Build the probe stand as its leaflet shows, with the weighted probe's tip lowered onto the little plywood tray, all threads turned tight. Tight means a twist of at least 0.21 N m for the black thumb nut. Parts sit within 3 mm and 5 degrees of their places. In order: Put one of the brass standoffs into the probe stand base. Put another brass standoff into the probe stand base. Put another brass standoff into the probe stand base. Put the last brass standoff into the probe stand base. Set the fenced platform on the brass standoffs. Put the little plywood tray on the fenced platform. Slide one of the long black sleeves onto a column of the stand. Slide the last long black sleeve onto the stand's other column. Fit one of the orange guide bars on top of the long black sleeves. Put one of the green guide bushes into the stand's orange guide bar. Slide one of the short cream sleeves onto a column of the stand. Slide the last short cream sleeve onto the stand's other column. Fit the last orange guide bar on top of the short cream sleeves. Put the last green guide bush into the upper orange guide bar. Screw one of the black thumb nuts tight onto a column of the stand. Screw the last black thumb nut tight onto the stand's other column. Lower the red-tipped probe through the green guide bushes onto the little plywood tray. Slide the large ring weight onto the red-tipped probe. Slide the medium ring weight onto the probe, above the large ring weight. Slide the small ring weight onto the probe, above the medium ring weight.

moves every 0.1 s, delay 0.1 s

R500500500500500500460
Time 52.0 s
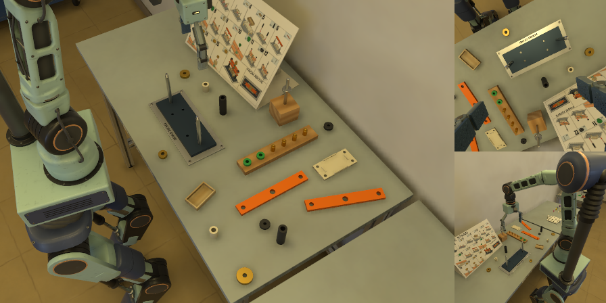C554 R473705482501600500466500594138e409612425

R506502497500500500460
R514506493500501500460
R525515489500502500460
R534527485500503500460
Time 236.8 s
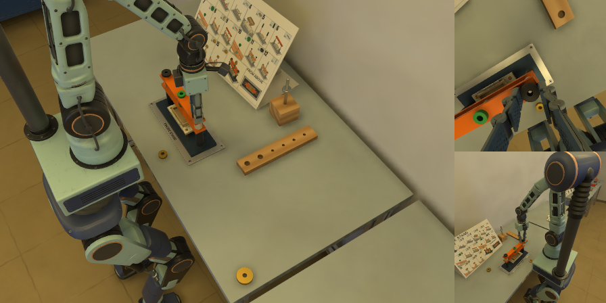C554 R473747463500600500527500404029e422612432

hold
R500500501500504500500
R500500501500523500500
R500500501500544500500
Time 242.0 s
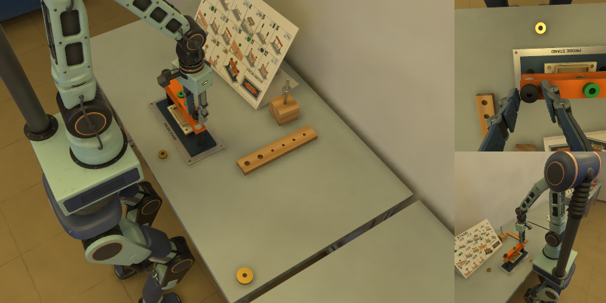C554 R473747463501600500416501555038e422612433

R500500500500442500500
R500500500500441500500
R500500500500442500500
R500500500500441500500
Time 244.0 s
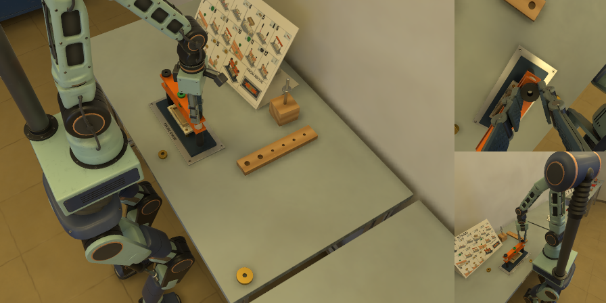C554 R473747463500600501462501408028e422612433

R500500500500554500500
R500500500499554500500
R500500500499555500500
R499500499500555500500
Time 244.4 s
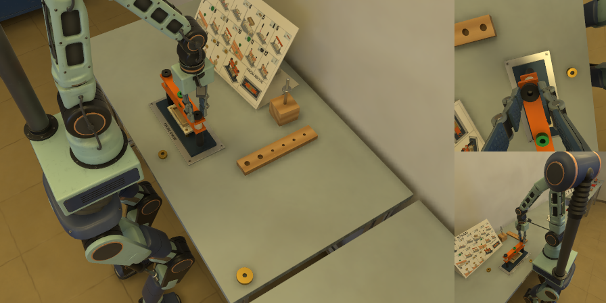C554 R473747463501600500406501465028e422612433

R499500499500555500500
R499500499500555500500
R499500499500555500500
R499500499499555500500
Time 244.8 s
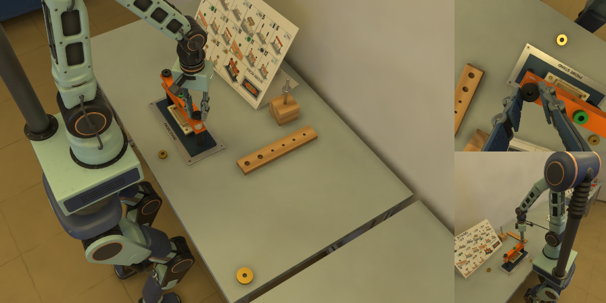C554 R474747463501600500411501545028e422612433

R498500499499555500500
R498500499500554500500
R498500500500554500500
R498500500500555500500
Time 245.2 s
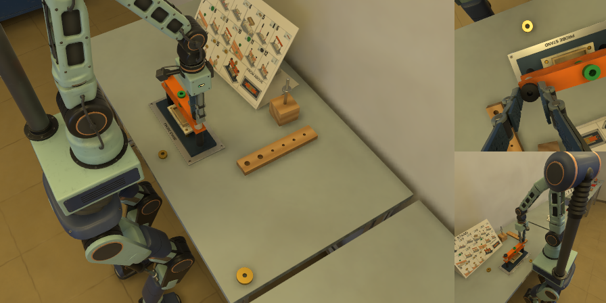C554 R474747463501600500473500596028e422612433

R498500500500554501500
R498500500500554501500
R498500500500554500500
R498500501500555500500
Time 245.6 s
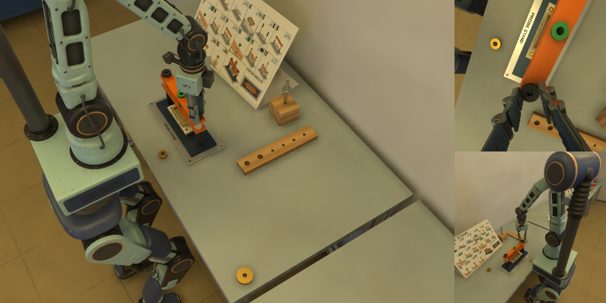C554 R474747463501600500553500585028e422612433

R498500501500555501500
R498500501500555501500
R498500501500554500500
R499500501500555500500
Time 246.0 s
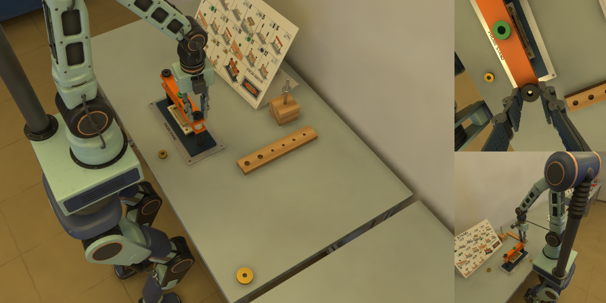C554 R474747463500600500598500519028e422612434

R499500501500555500500
R499500501500554500500
R499500501500551500500
R499500501500532500500
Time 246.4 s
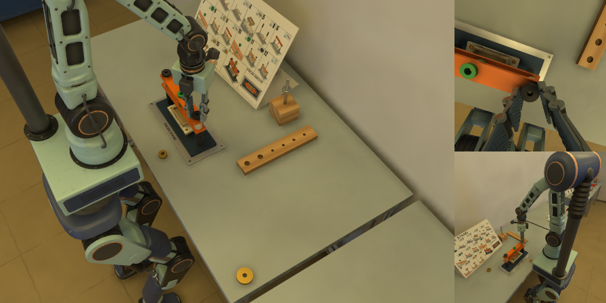C554 R473747463500600500581500441028e422612434

hold
hold
R500500501500500500500
hold
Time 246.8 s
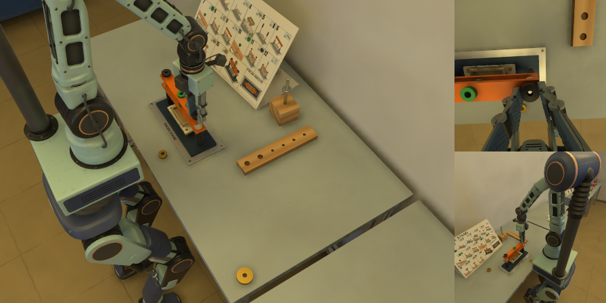C554 R473747463500600500568500427028e422612434

R500500501500495500510
R500500501500475500500
R500500501500453500500
R500500500500442500500
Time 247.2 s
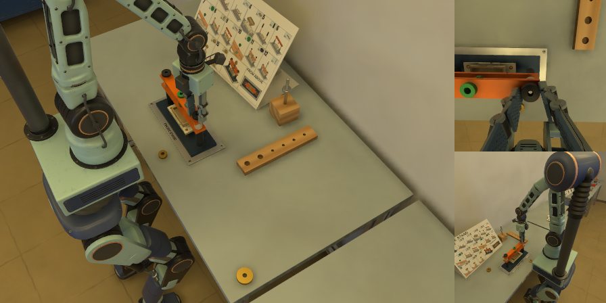C554 R473747463500600500579500438036e422612434

R500500500500441500500
R500500500500442500500
R500500500500442501500
R500500500500441501500
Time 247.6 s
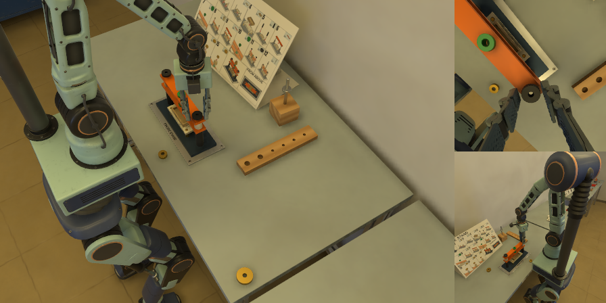C554 R473747463500600500595500531038e423612434

R500500500501441500500
R500500500501441500500
R500500500500441500500
R500500500500441500500
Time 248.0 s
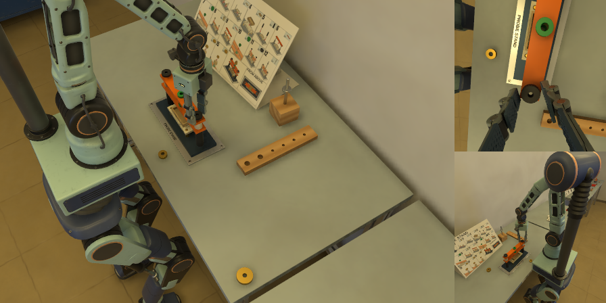C554 R473747463500600500534500594038e422612433

R500500500500442500500
R500500500500441500500
R500500500500442500500
R500500500500441500500
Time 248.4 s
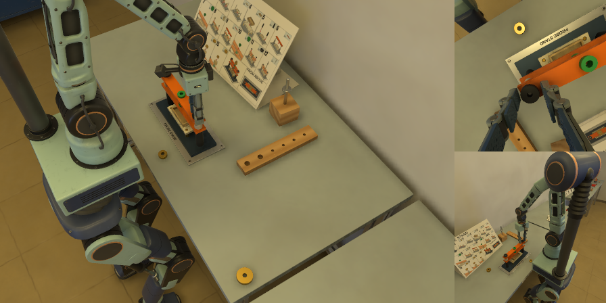C554 R473747463501600500449500586038e422612433

R500500500500441500500
R500500500500440500500
R500500500500441500500
R500500500500441500500
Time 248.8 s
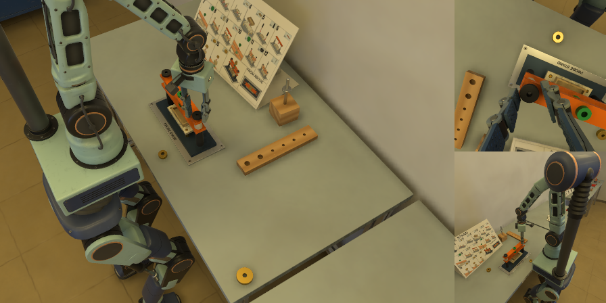C554 R473747463501600500401501514038e422612433

R500500500500441500500
R500500500500442500500
R500500500500441500500
R500500500500441500500
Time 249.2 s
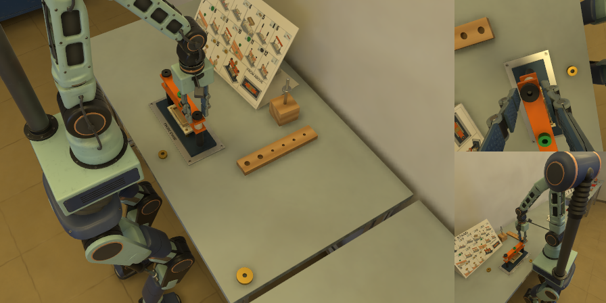C554 R473747463500600501426501432038e423612433

R500500500500441500500
R500500500500441500500
R500500500500445500480
R500500500500467500500
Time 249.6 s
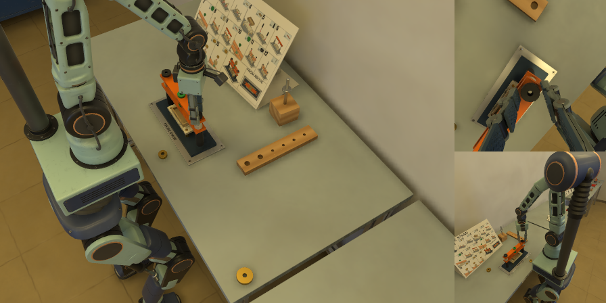C554 R473747463500600500506500400038e423612433

R500500500500488500500
hold
hold
hold
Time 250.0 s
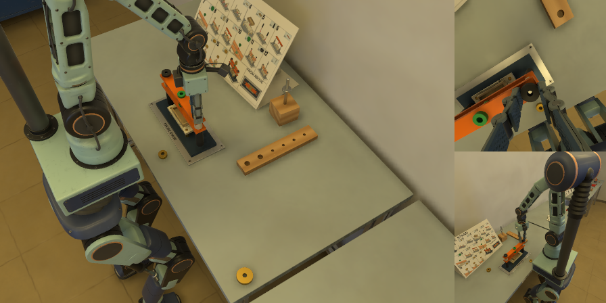C554 R473747463500600500526500403028e423612433

R500500501501504500500
R500500501501524500500
R500500501500545500500
R500500500500555500500
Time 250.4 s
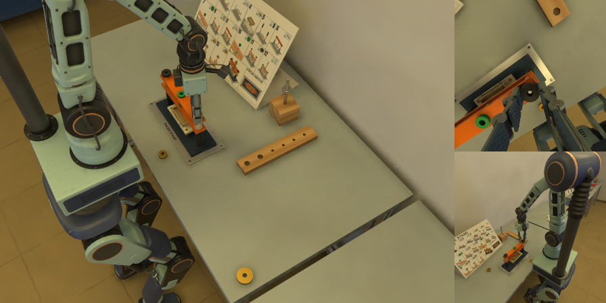C554 R473747463500600500502500400028e423612433

R500500500500557500500
R500500500500557500500
R500500500500556500500
R500500500500557500500
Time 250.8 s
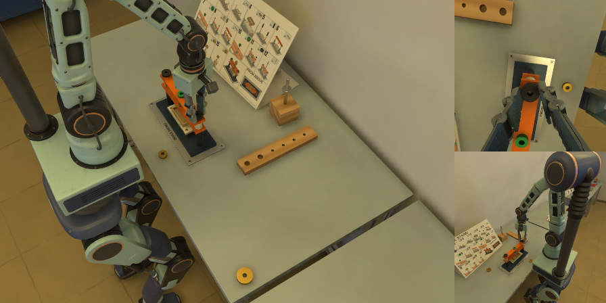C554 R473747463500600501426500433028e423612433

R500500500500557500500
R499500499499557500500
R499500499499556500500
R499500499500557500500
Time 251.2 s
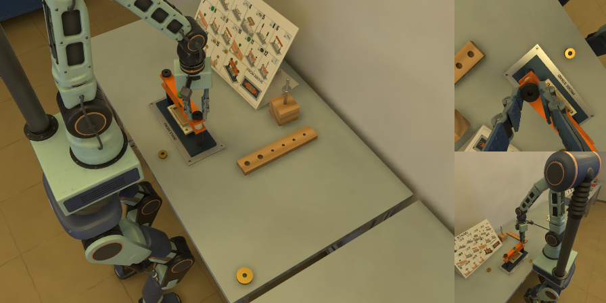C554 R473747463501600500401501512028e423612433

R499500499500556500500
R498500499500556500500
R498500499499556500500
R498500499499557500500
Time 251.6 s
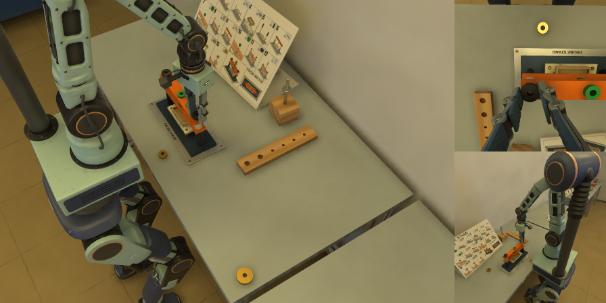C554 R474747463501600501435500576028e422612433

R498500500500557500500
R499500500500556500500
R499500500500557500500
R499500500500557500500
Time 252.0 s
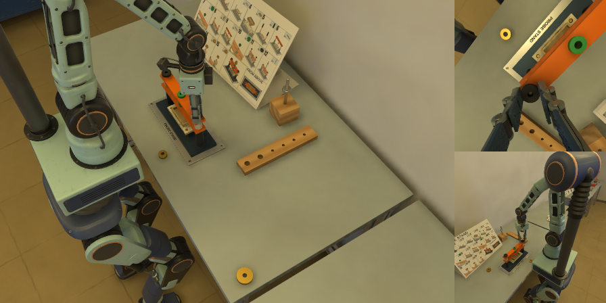C554 R473747463501600500523500597028e422612434

R500500500500555500500
R500500499500549500500
R500500499500543500500
R499500499500537500500
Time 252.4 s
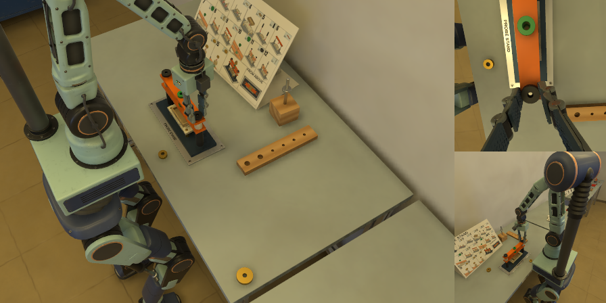C554 R473747463500600500584500554029e423612434

R499500499500528500500
R499500500500516500500
hold
hold
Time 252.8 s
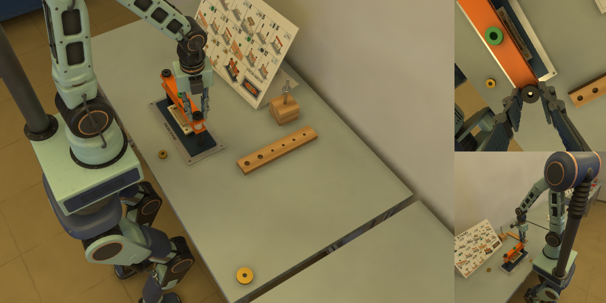C554 R473748463501600500597499525028e422612434

R499500499500502501510
hold
hold
hold
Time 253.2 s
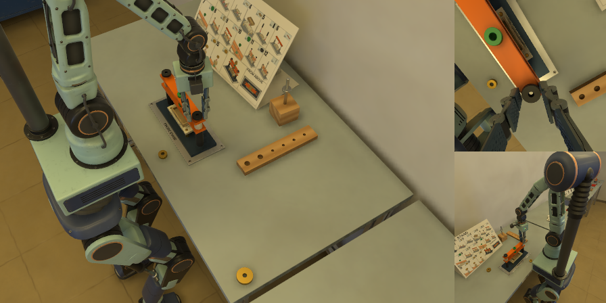C554 R473748463500600500597500523038e423612434

R501498501
R501489501
R503479501500499500486
R514478506500497500500
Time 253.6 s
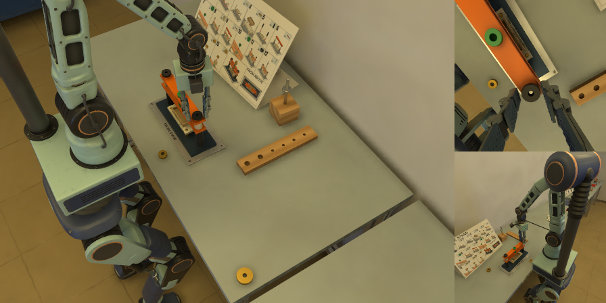C554 R473744463500600500597500523038e419612432

R528481513500495500500
R542484519500491500500
R551485523500487500500
R556488525500484500500
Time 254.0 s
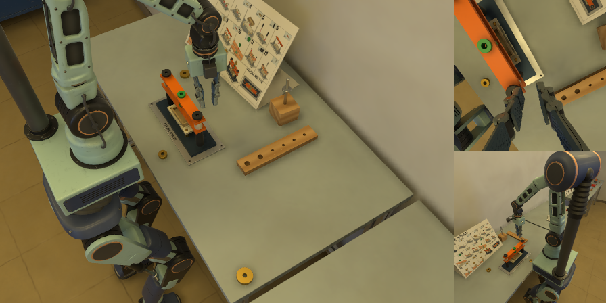C554 R484736468500600500595500531024e424613435

R558490526500483500500
R558492526500482500500e543517518
R557494526501482499500
R558496526501483499500
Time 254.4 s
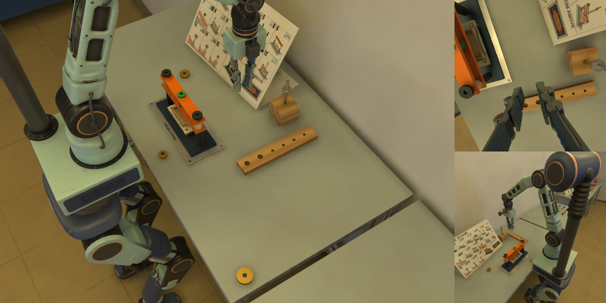C554 R512731481499600499582501557024e447621446

R557499526501486499500
R551502524501490499500
R544504520500494499500
R527510512
